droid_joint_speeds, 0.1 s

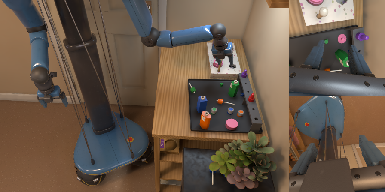R joints 8 -42 128 0 -94 12, 148 -225 920, -14 2 -99, -35 -94 3, 94. L joints 58 12 93 -11 -85 -105, 314 665 987, 2 38 -92, 72 63 28, 53. Torso joints 830. Base. Camera 1098 -107 1821, -65 25 -72, 40 91 -5

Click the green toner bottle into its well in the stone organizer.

[0.00, 0.00, 0.00, 0.00, 0.00, 0.00, 0.00, -0.65, 0.19, -0.42, -0.58, 0.13, -0.83, 0.47, 0.000, 0.000, 0.000, 0.00]
